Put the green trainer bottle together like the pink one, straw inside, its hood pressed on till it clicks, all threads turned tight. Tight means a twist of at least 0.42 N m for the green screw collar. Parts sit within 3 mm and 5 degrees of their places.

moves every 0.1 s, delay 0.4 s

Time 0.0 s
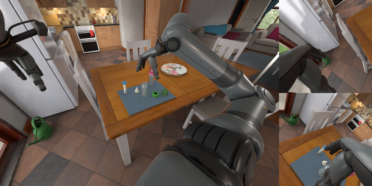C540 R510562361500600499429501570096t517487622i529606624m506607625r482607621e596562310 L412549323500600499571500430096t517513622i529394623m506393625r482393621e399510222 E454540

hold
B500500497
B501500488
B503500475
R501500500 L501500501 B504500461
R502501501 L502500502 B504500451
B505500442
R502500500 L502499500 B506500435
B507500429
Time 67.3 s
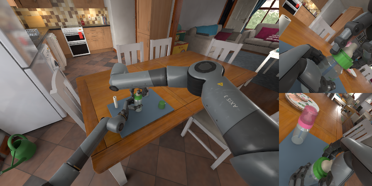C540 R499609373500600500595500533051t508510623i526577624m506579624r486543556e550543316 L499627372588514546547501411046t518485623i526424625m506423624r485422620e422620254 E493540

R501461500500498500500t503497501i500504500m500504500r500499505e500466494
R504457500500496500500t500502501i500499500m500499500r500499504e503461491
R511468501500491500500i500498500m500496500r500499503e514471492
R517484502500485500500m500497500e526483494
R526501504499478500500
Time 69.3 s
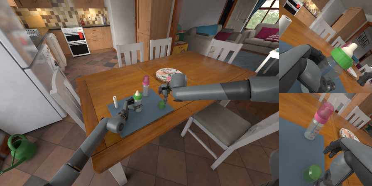C540 R543620378500600500488500599074t517502624i528592624m506592625r487540566e604537293 L499627372587514547547500412046t517485623i526424625m506423624r485422621e423621253 E493540

hold
hold
R500508500t500502500i500496500m500497500
R501518499t500504500i500495500m500495500
R501522499
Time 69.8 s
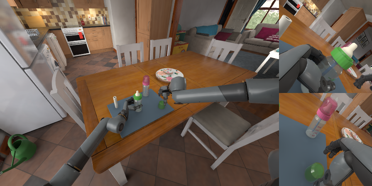C540 R543623378500600500488500599074t517502624i528592624m506592625r487540566e604538294 L499627372587514547547500412046t517485623i526424625m506423624r485422621e423621253 E493540

R500520500t500502500m500499500
R500516500t500510500i500494500m500495499r500500499
R500512500t500502500i500498500m500498500r500500501
Rt501511499i500494500m500494499r500500499
R500502500t500497499i500503500m500502500r500500501
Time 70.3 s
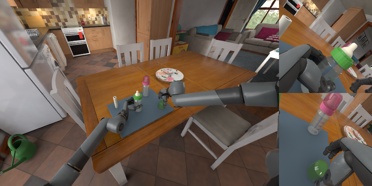C540 R543630378500600500488500599066t517505624i527587624m506588625r487540566e603541295 L499627372587514547547500412046t517485623i526424625m506423624r485422621e423621253 E493540

Rt500496500
hold
hold
Rt500504500i500496500m500497500
Rt500505500i499494500m500495500
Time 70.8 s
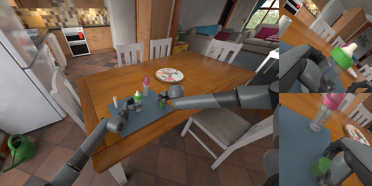C540 R543634378500600500488500599056t517511623i527584625m506585624r487540566e603544296 L499627372587514547547500412046t517485623i526424625m506423624r485422621e423621253 E493540

Rt500505500
Rt500504500i499495500m500495500
Rt500504500i500495500m500495500
Rt500504500i500495500
Rt500504500i500495500m500496500
Rt500504500i500495500m500496500
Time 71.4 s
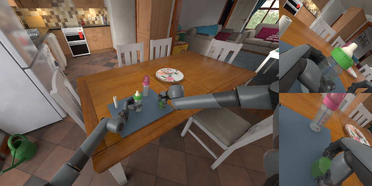C540 R543634378500600500488500599054t517511624i527581625m506582624r487540567e603544296 L499627372587514547547500412046t517485623i526424625m506423624r485422621e423621253 E493540

Rt500499500i500501500m500496500
Ri500501500m500496500
Rt500505500i500497500m500499500
Rt501517498i499492499m500495499r500500498
Rt502526495i499487498m500491497r500500497
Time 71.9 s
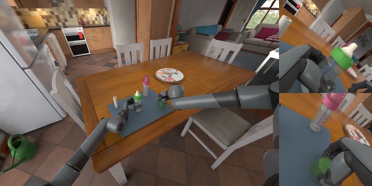C540 R543634378500600500488500599045t517515624i526576625m506576624r487540567e603544296 L499627372587514547547500412046t517485623i526424625m506423624r485422621e423621253 E493540

Rt502527493i499487497m500489496
R500498500t502527493i499484497m500486496r500500497
R500486500r500500497
R499472500t503525494r500500497
R494459499r500500497e501478494
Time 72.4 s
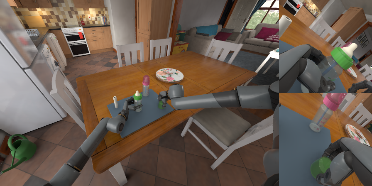C540 R543634378500600500488500599041t517517624i526575625m506575624r487540565e603544296 L499627372587514547547500412046t517485623i526424625m506423624r485422621e423621253 E493540

R487452498e499474494
R476453496t503526494r500501497
R468458495
R462462495
R460465494r500501499
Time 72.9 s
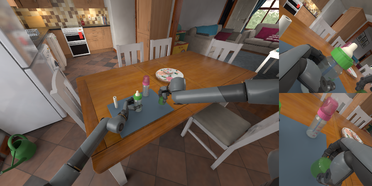C540 R541620378499600500488500599039t516518623i526574625m506573624r487540560e604539294 L499627372587514547547500412046t517485623i526424625m506423624r485422621e423621253 E493540

R458466494
R458466494e476483512
R459466494r500501499
R461468494
R468479495
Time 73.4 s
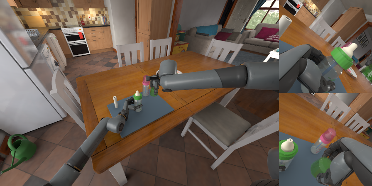C540 R523599375500600500488500599039t516518623i526574625m506573624r487542558e598529296 L499627372587514547547500412046t517485623i526424625m506423624r485422621e423621253 E493540

R476492497
R486507499
R494517499
R498514499
hold
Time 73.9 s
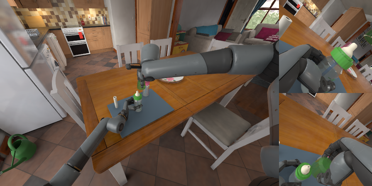C540 R503584373500600500488500599039t516518623i526574625m506573624r486543557e586523302 L499627372587514547547500412046t517485623i526424625m506423624r485422621e423621253 E493540

R500501500
hold
hold
hold
R497509501e496500502
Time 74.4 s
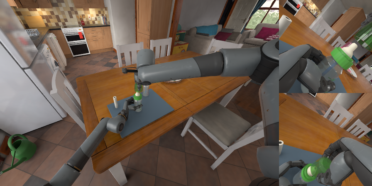C540 R500589372500600500488500599039t516518623i526574625m506573624r486543557e583524305 L499627372587514547547500412046t517485623i526424625m506423624r485422621e423621253 E493540

R494518501
R495521501
R499520500
R501516500
R500513500
R500511500
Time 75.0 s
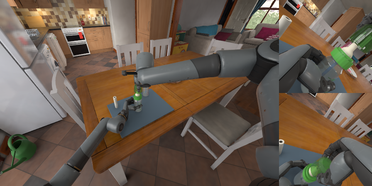C540 R499593373500600500488500599039t516518623i526574625m506573624r486543557e581525306 L499627372587514547547500412046t517485623i526424625m506423624r485422621e423621253 E493540

R500510500
R501514500
R501517501
R501516501
R501515501
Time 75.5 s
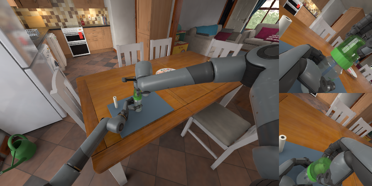C540 R498600373500600500488500599041t516517624i526574625m506574624r486543557e580529308 L499627372587514547547500412046t517485623i526424625m506423624r485422621e423621253 E493540

R501511501
R501506501e500498499
R501501501e499496499
R501497501
R500497501
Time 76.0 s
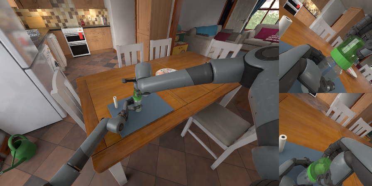C540 R498601373499600501488499599041t516515623i526573625m506573624r486543557e580530309 L498627373587514547547501412046t516485623i526424625m506423624r485421621e423621254 E493540

Li497533489r499509498
Lr499509498
Lr499509499
Rt502522496i499489498m500491497 Lt505456486i498525493m500514496r500507499
Rt501507499i500496499m500497499 Lt501484498i500509499m500505499r500502500
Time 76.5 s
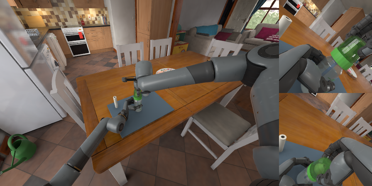C540 R498600373500600500488500599041t516516624i526574625m506573624r486543557e580528307 L499627372587514547547500412046t516485623i526424625m506423624r485421621e423621253 E493540

Rt500499500i500501500m500501500 Lt500501500i500499500m500499500r500499500
Rt500499500i500501500m500501500 Lt500501500
Rt500499500i500502500m500502500 Lt500501500i500498500m500498500r500498500
Rt500498500i500502500m500502500 Lt500501500i500498500m500498500r500497500
Rt500495500i501506500m500506500r500499502 Lt500504499i500495500m500494500r499494500
Rt501491500i501511500m500511500r500499505 Lt500509499i501490500m500489500r499489500
Rt501488500i501515500m500515500r500498506 Lt500511500i501486500m500485500r499485500
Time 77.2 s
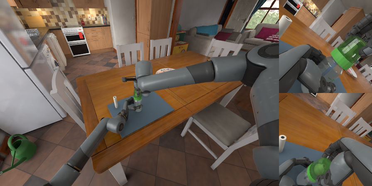C540 R498600373500600500488500599045t516513624i526575625m506575624r486543557e580528307 L499627372587514547547500412051t517488624i526422625m506421624r484420621e423621253 E493540

Rm500512500r500498506 Lt500513501i502484500m500483500r499486500
Rt500495500r500499505 Lt500510501r499488500
Rr500500504 Li500495500m500495500r499494500
R500498499 L498499499t500501500m500501500r500499500
R500486500 L490496495i500501500r500503500
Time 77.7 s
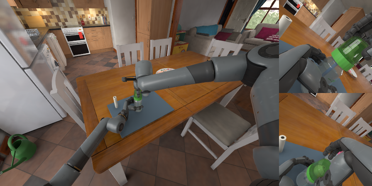C540 R498600373500600500488500599069t517503624i527589625m506589625r487541562e580528307 L499627372587514547547500412074t517498623i528409625m506407625r483406621e423621253 E493540

R500472500 L481491490e487501487
R500459499 L474482485
R500453499e501480491 L470475482
R501458500 L467474481
R500469500 L466478481
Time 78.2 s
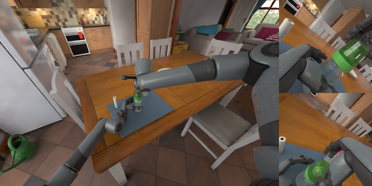C540 R498596373500600500488500599076t517500624i528592625m506593624r487541566e581527307 L496626370587514547547500412088t517505624i528402625m506401625r483400621e421620252 E493540

R500484500 L471484484
L480489488
L490494494
hold
L500500500
